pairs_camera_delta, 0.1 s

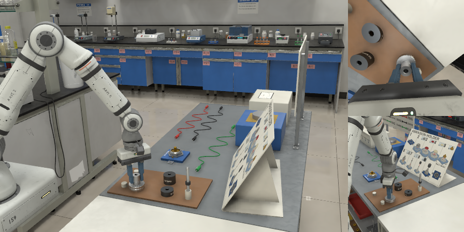R -137 225 1318, 4 95 32, -89 18 -42, 27. Base. Camera 677, -4 -95 -32

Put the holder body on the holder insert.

position x=+7 y=-27 z=+10 rotation rx=-0.1 ry=-4.6 rz=-2.1 grip=-9 | base forward=+0 left=+0 turn_left=+0.0
